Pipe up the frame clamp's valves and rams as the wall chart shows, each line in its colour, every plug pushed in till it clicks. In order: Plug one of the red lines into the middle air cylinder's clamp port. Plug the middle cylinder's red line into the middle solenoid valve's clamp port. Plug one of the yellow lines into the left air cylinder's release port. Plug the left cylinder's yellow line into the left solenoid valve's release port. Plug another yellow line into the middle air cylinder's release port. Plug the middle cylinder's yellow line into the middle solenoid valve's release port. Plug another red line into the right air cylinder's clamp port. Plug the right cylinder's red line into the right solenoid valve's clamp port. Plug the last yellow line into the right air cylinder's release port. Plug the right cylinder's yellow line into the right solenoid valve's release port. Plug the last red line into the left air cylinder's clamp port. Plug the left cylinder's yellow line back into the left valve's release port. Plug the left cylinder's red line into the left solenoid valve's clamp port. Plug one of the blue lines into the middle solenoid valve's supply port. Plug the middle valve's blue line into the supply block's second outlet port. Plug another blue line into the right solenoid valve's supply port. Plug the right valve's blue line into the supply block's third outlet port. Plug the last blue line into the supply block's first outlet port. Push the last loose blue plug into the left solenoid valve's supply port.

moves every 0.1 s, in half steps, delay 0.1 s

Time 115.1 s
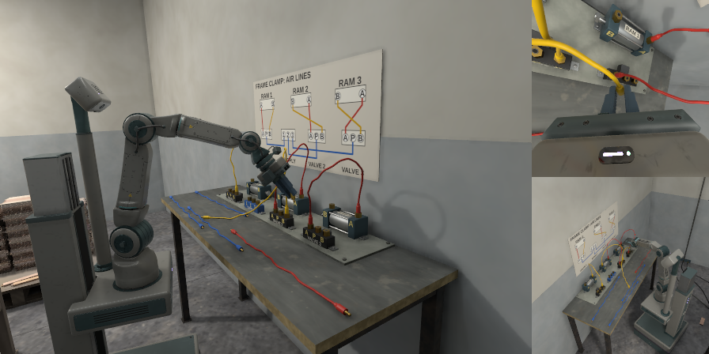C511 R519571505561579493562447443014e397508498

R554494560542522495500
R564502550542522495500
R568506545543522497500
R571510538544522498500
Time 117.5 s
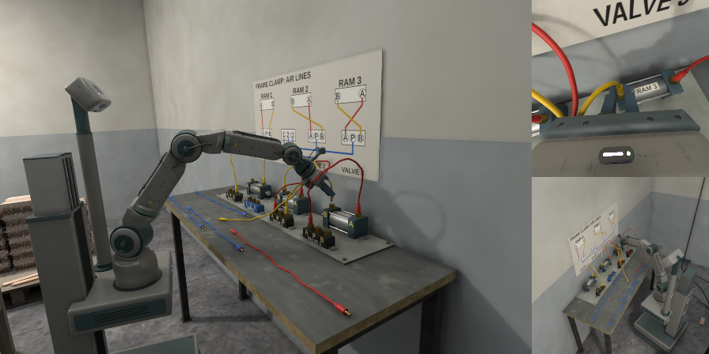C511 R557579527565572522532500405014e432524498

R503514501
R503510501
R500508500
hold
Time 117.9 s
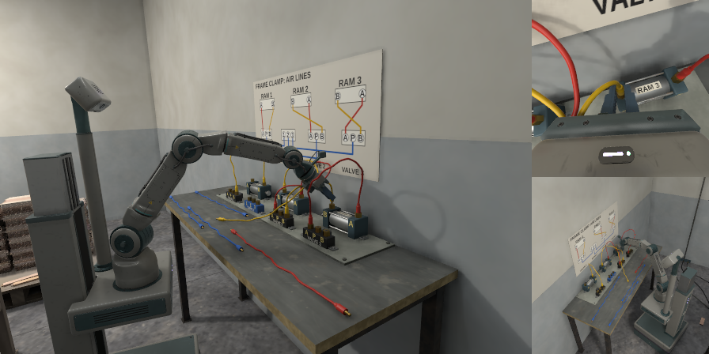C511 R557582528565572522532500405014e433524498

hold
hold
R500512500
R500520500
R500526500499500503500
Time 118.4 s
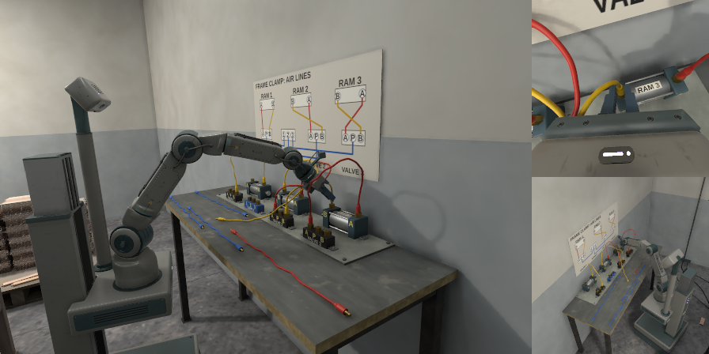C511 R557583528566572522532500405014e433524498

R500524500
R500526500
R500526500
R500518500
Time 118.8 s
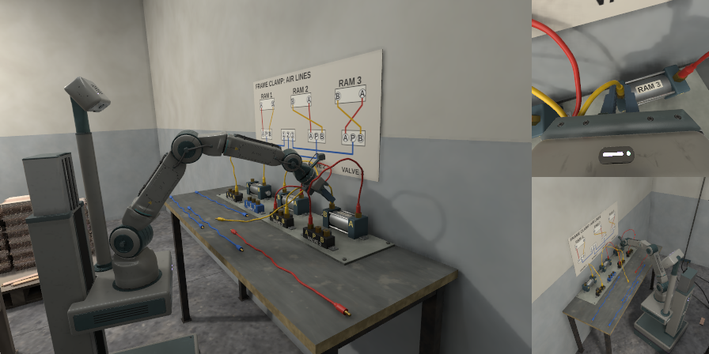C511 R557584528567571523532500405014e433524498

R500504500
R500498500
R500494500
hold
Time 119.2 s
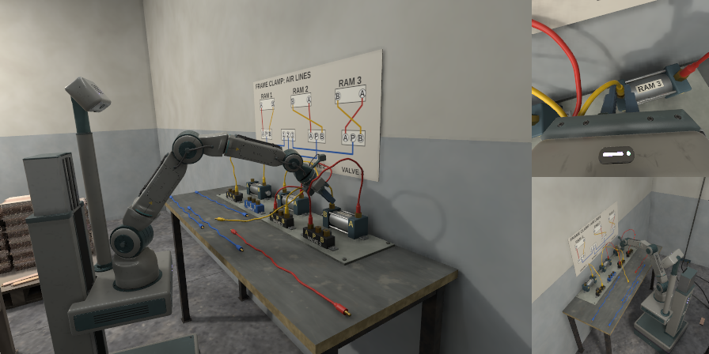C511 R557585528565572522532500405014e434525498

hold
hold
R500498500500500500500
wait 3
R500500500500500500510
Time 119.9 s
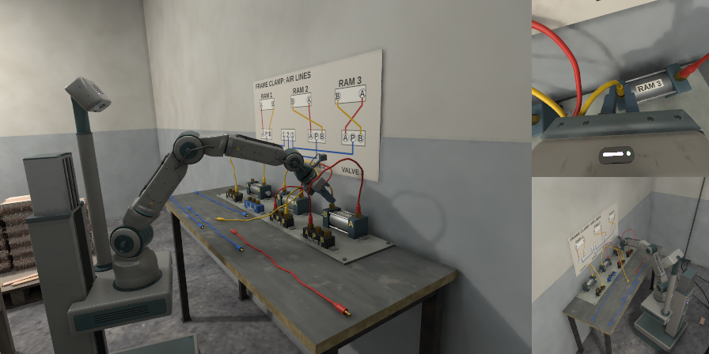C511 R557585528564573522532501405014e434525498

hold
hold
hold
R488496496499500498500
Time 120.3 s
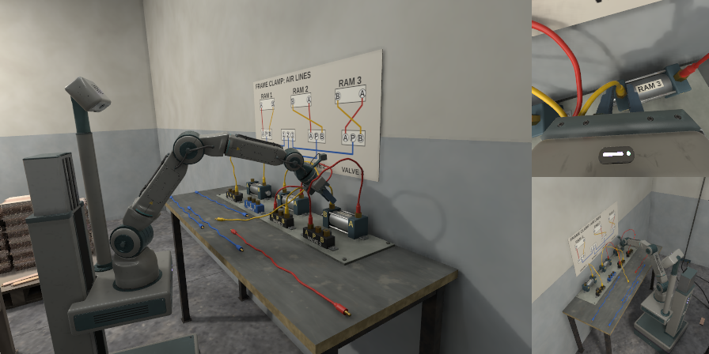C511 R557585528564573522532501405024e434525498

R462484488
R434476478501500502500
R408480470504504514500
R397488468508506528500
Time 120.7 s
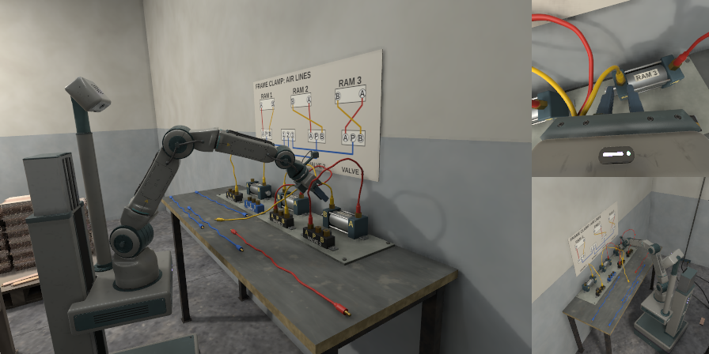C511 R547581524564574522532502405024e427520496

R395494471510508539500
R397500475510510543500
R397504486510512546500
R397508498506512548500
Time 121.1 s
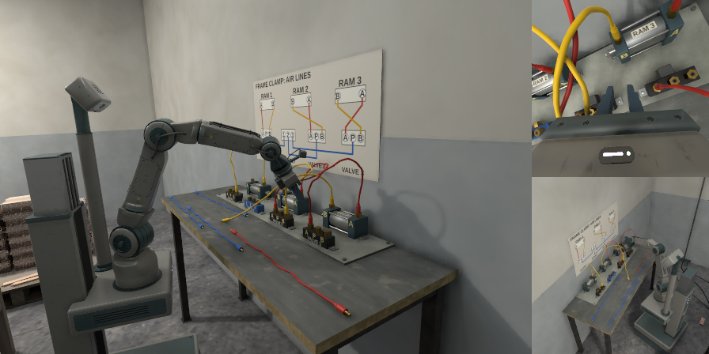C511 R525580518543587525523516404024e414514494

R397514513505512549500
R399518528504514547500
R405522541502514548500
R410526549499514548500
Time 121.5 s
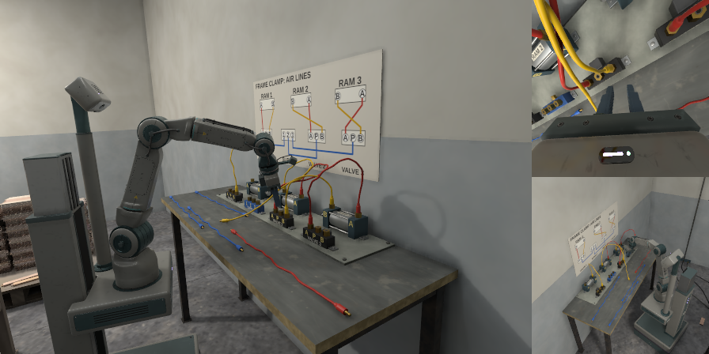C511 R503583522514596525506524403024e409511496

R416528555499514548500
R418526558496514547500
R421528559494514546500
R421528562492514547500
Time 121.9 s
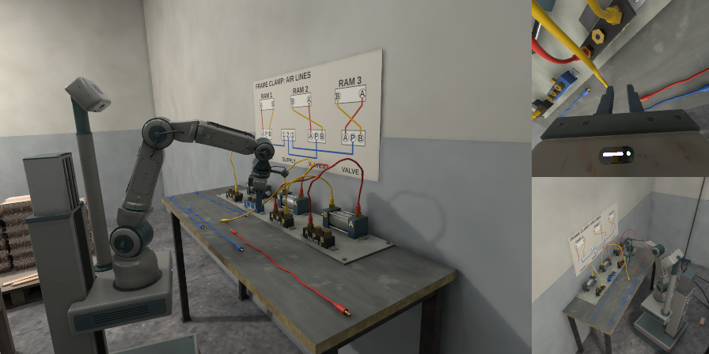C511 R485589534483596523488521403024e411512499

R422526560491512546500
R424524559490512544500
R426524556489510540500
R433524551491508531500
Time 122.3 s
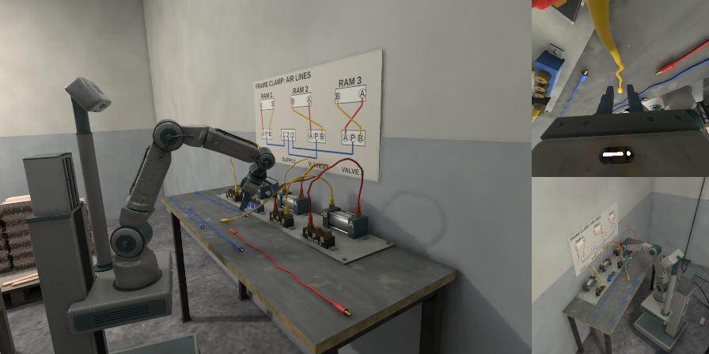C511 R468595546455587519474508404024e416515503

R447520543494504520500
R461516532497502511500
R482508516
hold
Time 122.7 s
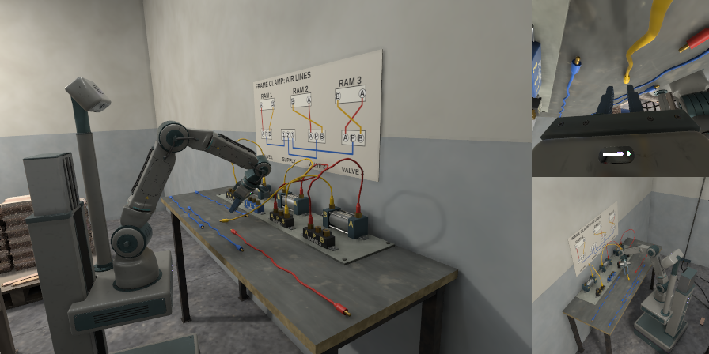C511 R457599555444581517470500405024e418516507

hold
hold
R487514494503504505500
R472530489504508510500
R469538489504510510500
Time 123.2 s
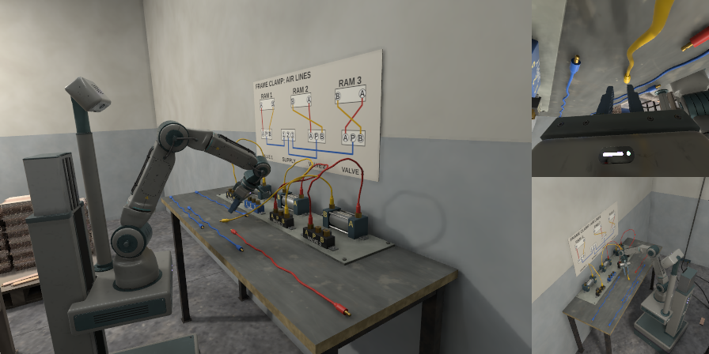C511 R456600554443580519469500405024e418516507

R471536492504508510500
R479532497
R488524500
R495516503
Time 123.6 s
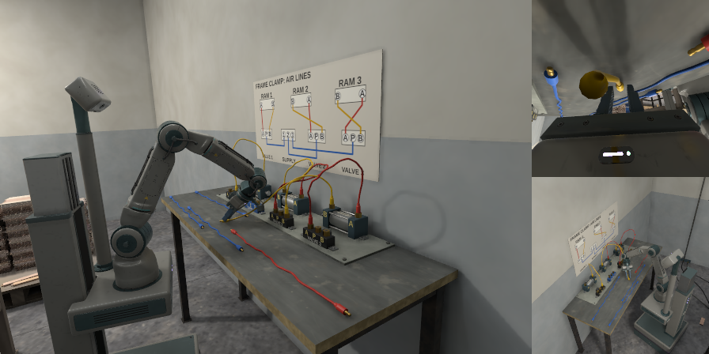C511 R450608553439576524464500407024e419516505

R498510501
hold
R500504500
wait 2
R500504500500500500476
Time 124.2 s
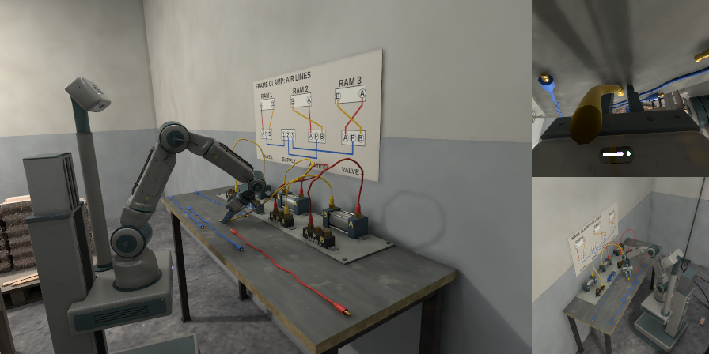C511 R449610553439576524464500407023e420516506

hold
hold
hold
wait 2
R515482486501500497500
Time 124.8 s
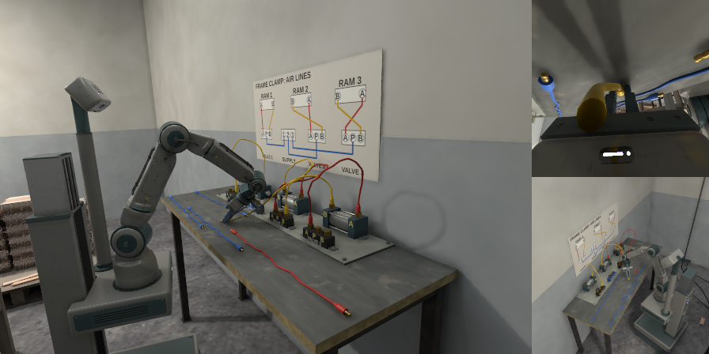C511 R449610553439575524464500407013e420517506

R535460469503498493500
R551448454508494483500
R565452445514490473500
R572462441518486465500
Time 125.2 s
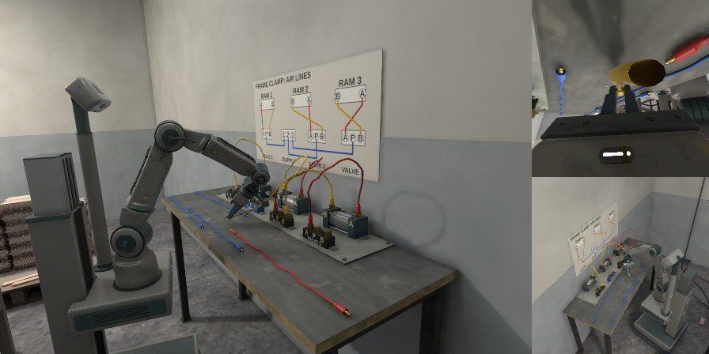C511 R458602546445579525467508406013e417515503

R573472440519482462500
R573478440517482459500
R575480439514482458500
R577484438512480459500
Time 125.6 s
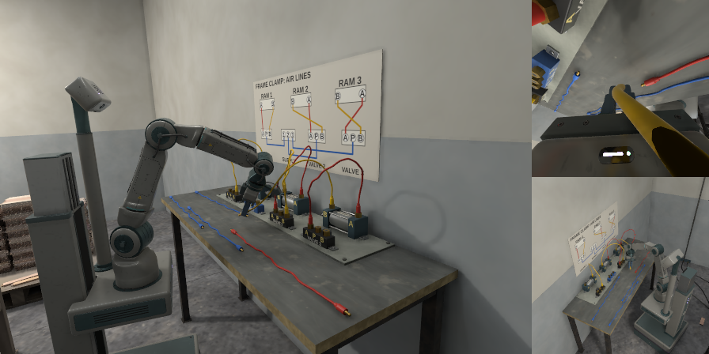C511 R474595533466589531485528405013e413513498

R577486438511480458500
R577486438508480457500
R575484439507480458500
R577486438506480456500e501504471
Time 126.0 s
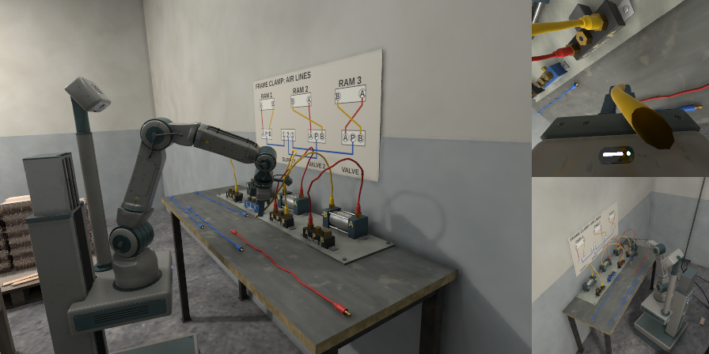C511 R491592519489593535509536407013e412513494

R576486436503480456500
R577484435501480457500
R577484438498480456500
R576482436496482455500
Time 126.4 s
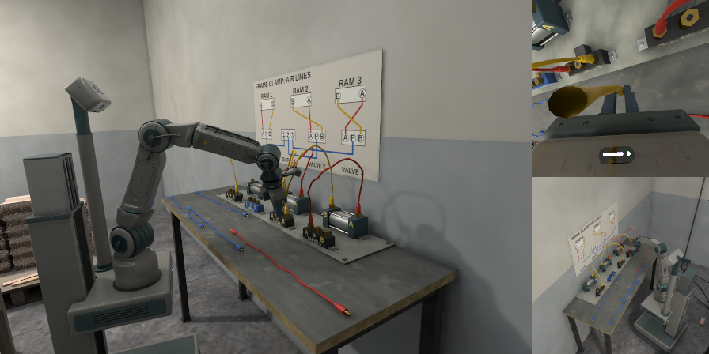C511 R508589506514592538535531412013e413514488

R576480436494482457500
R578482437492482458500
R579484438492482458500
R582484442492486465500
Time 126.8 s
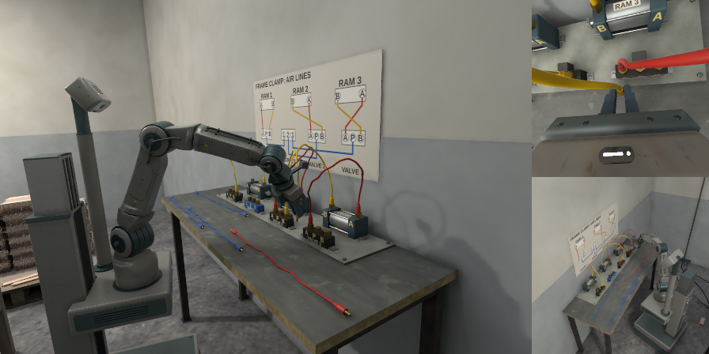C511 R524585492537585537554513417013e416516483

R584488445493492474500
R574496468496496486500
R556502491
R531504504
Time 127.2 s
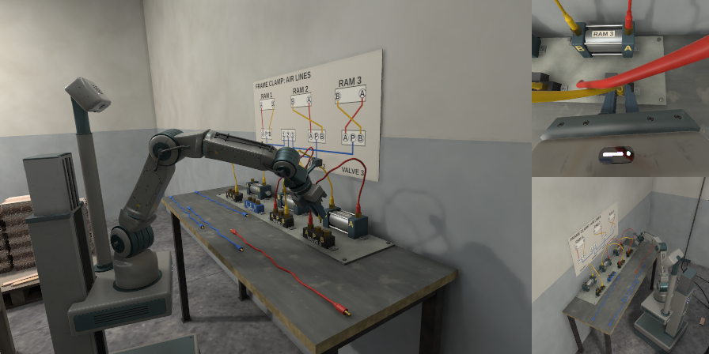C511 R541583482548580536560501420013e425522476

hold
hold
hold
R500500500
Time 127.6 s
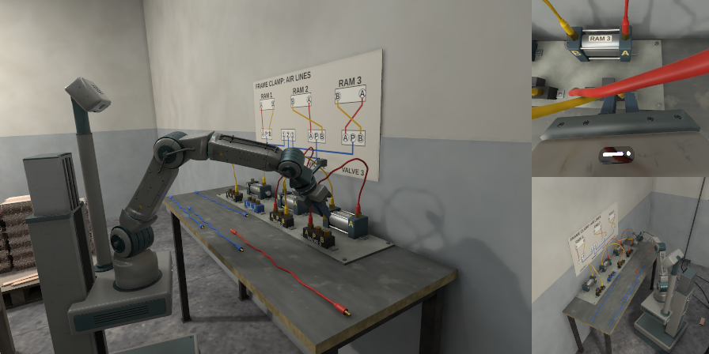C511 R543584483548580536560500420013e428525476

hold
hold
hold
R502514499
R503526498
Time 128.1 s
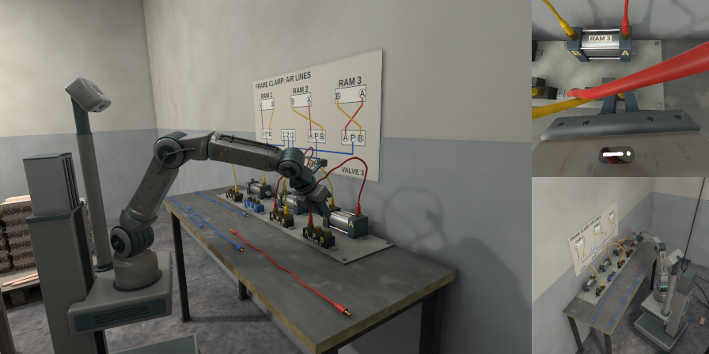C511 R543584483548580536560500420013e429525476

R503530498
R502524499
R500518500
R501512502
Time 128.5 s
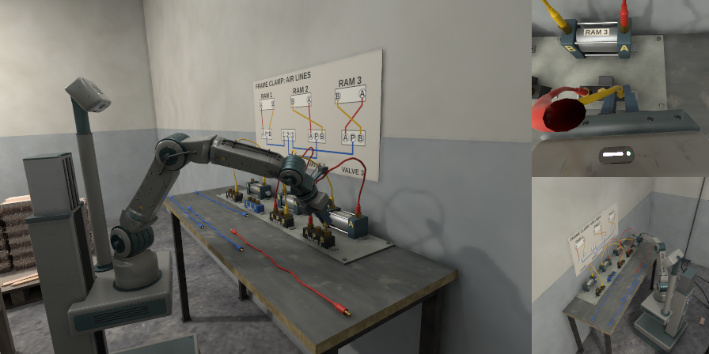C511 R544590483548580536560500420013e430526475

R501508502
R500508500
hold
hold
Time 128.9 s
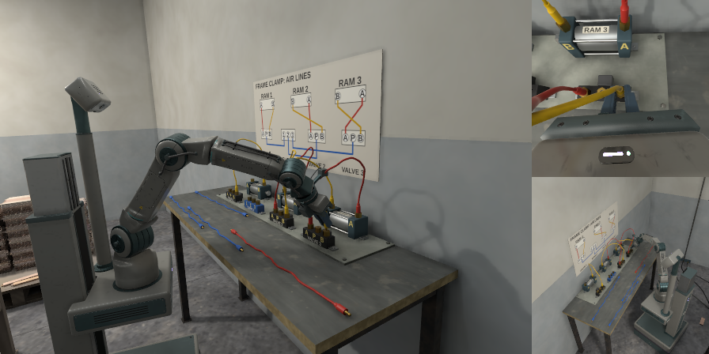C511 R544591483548580536560500420013e430526474

hold
R502512499
R500520500
R500524500
R500524500
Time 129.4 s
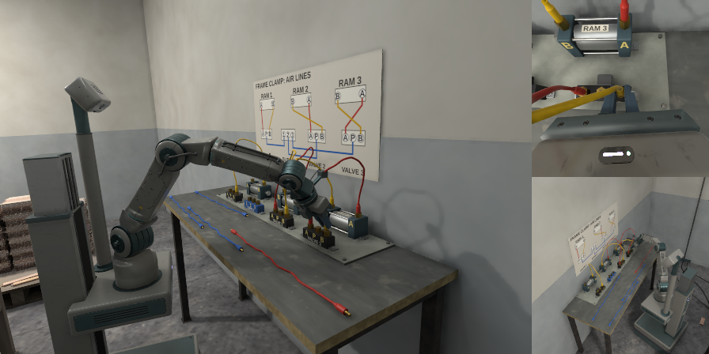C511 R544592483549579537560500420013e430526474

R502526499
hold
R502512499
R502504499
R502498499
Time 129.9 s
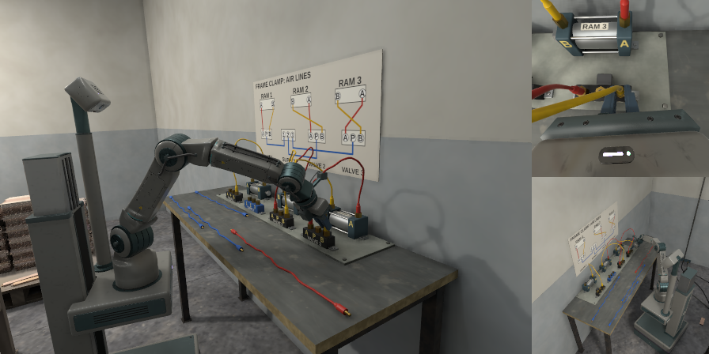C511 R544593483549579537560500420013e430526474

R502494499
hold
hold
R500500500500500500500
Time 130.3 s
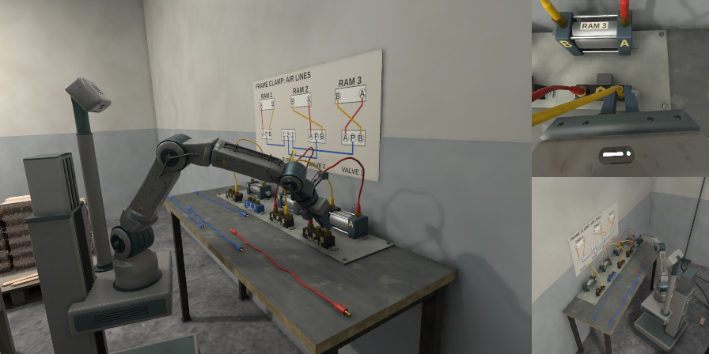C511 R544593483547580536560501420013e431527474

hold
hold
hold
R500500500500500500510
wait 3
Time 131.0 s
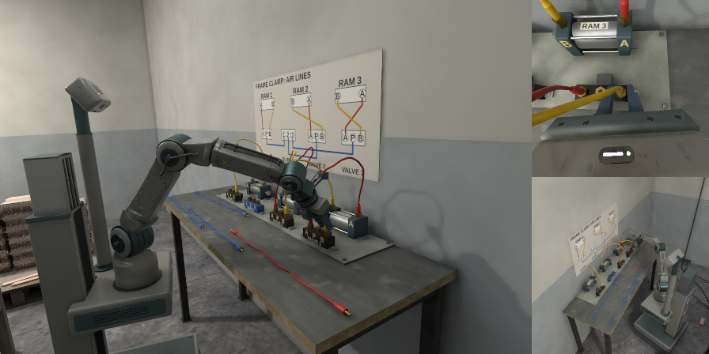C511 R544593483548580537560501420023e431527474

R491496494
R469484477499500498500
R447476460495498496500
R432478448484492493500
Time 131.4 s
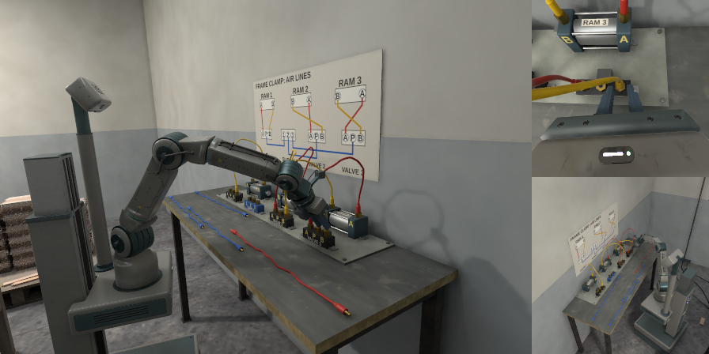C511 R540591479548580536560500420023e428525474

R429488443471484492500
R434494444462480493500
R442496449458478493500
R444496452456476494500
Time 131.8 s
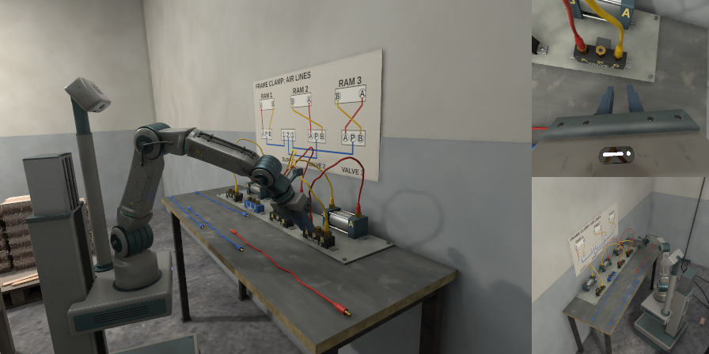C511 R525589468550583523568479430023e415517475

R444496452455476495500
R446498451456476497500
R447498449457476499500
R449496445456476502500
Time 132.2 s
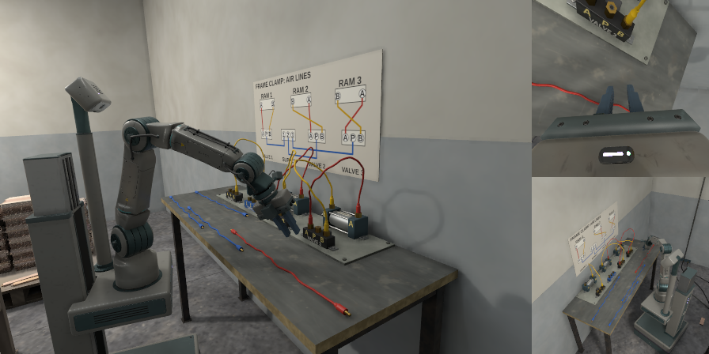C511 R513588457550586504578457455023e405512480

R456494440455476504500
R468494433457476506500
R480494430458476508500
R500492429457476510500
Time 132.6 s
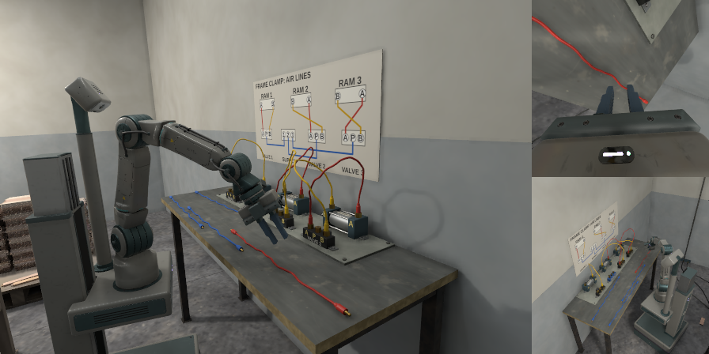C511 R505587443549586485585449486023e398510484

R520494431456476513500
R536496437456478513500
R545496444457478515500
R551498449458478517500
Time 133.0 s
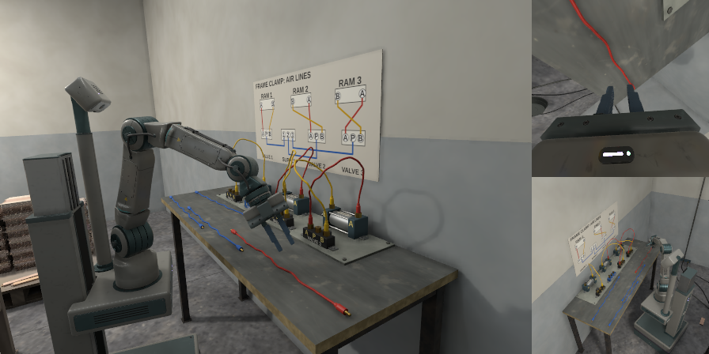C511 R510586429546582467589458517023e403511481

R553506448460480518500
R549514450459480521500
R547524454459480521500
R541534460463482521500
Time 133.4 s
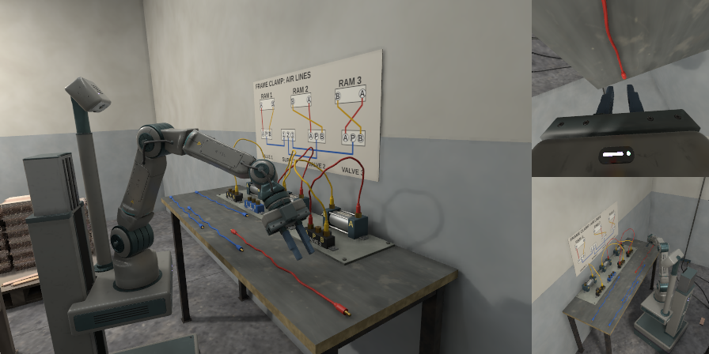C511 R521588418540576449589480541023e416517478

R534542467471486518500
R525548475481492512500
R517540485490496506500
R507522493
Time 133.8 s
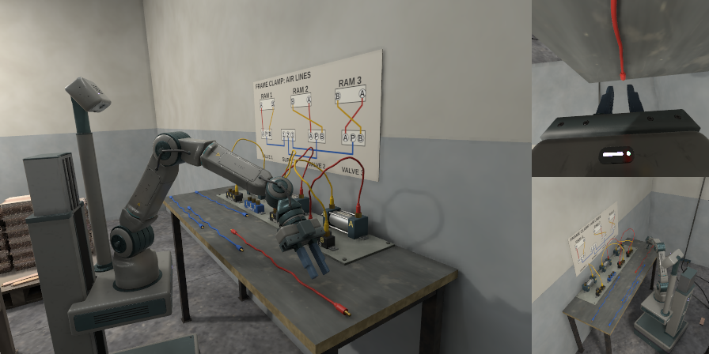C511 R527597412537570439586499551023e428524477

hold
hold
hold
R510510486
R522520472
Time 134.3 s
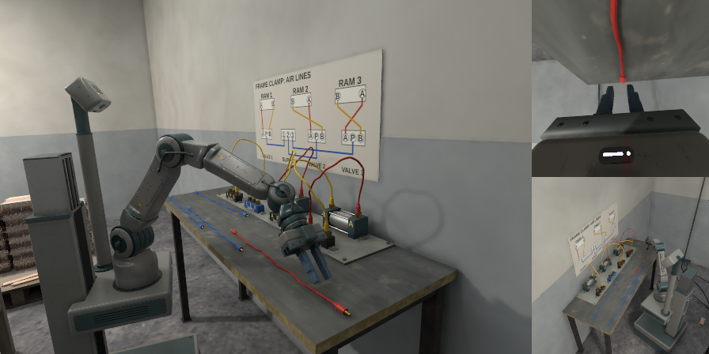C511 R528599411537570439586500552023e430525477

R531528462
R531526462
R525528468
R517530475
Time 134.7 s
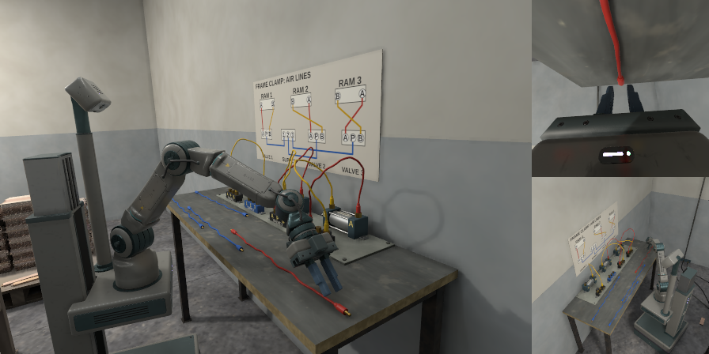C511 R534604404537570439586500552023e436531472

R511524484
R506518491
R502512496
R500510500
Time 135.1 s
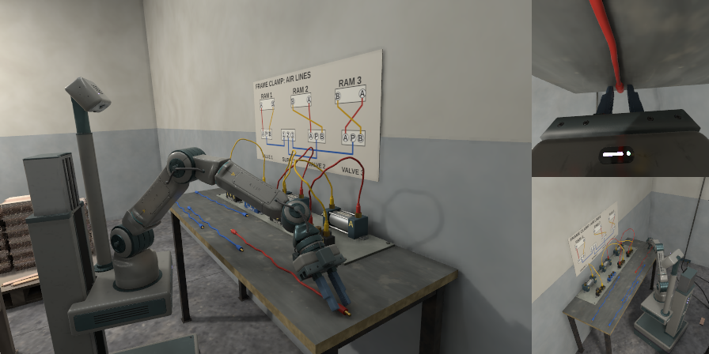C511 R536609400537570439586500551023e439536469

hold
hold
R500504500500500500476
hold
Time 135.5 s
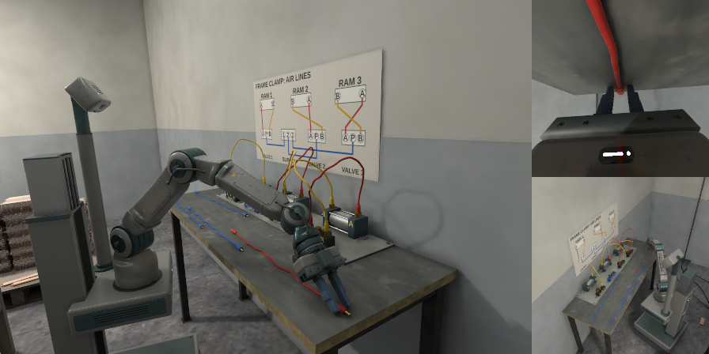C511 R536610400537570439586500552023e440536469

hold
hold
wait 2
R491492527
R481478557
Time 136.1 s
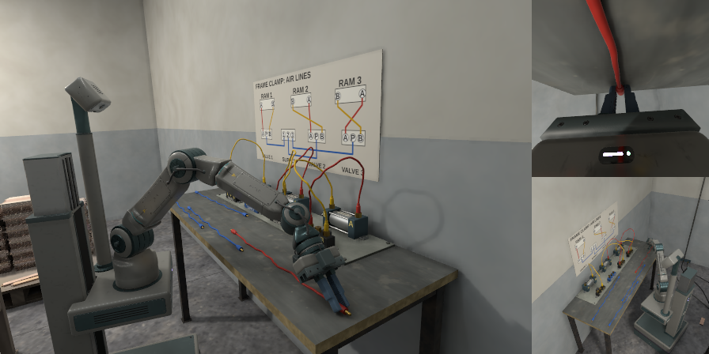C511 R537610400537569439586500552014e440536469

R473460585503502498500
R470456599508504495500
R467458610513506490500
R466464616516508488500
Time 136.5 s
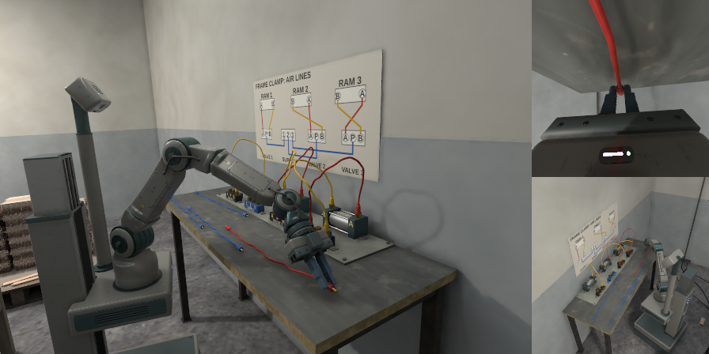C511 R531603416538570440586496551013e433527479

R466470618519510486500
R466476618524512485500
R465480621525512484500
R465482621525512484500
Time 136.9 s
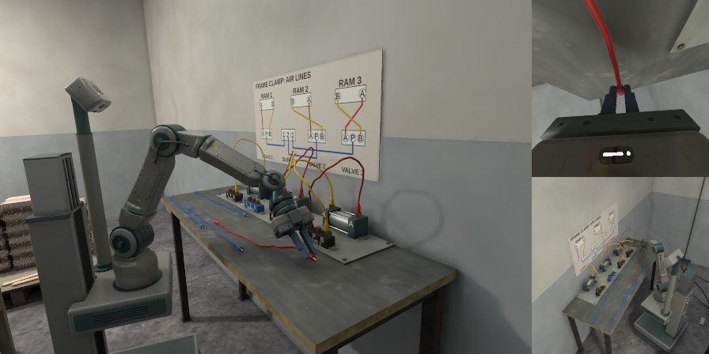C511 R524596442542574447588481543013e420517489

R467484620525512484500
R467486620526512486500
R467486620526512486500
R466484618525514487500
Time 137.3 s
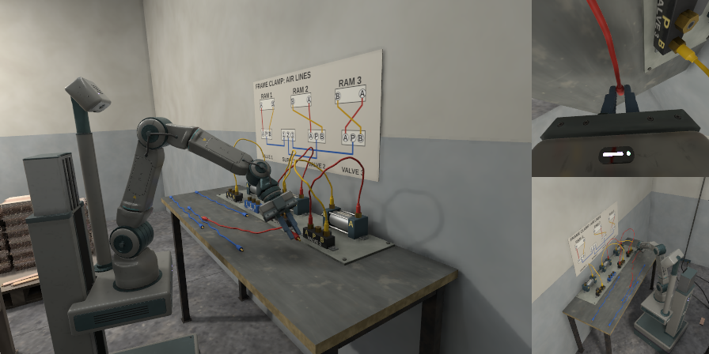C511 R516593468547577457588463530013e408511496

R467484620526514489500
R467484620527514490500
R466484618527512490500
R466484618527512490500
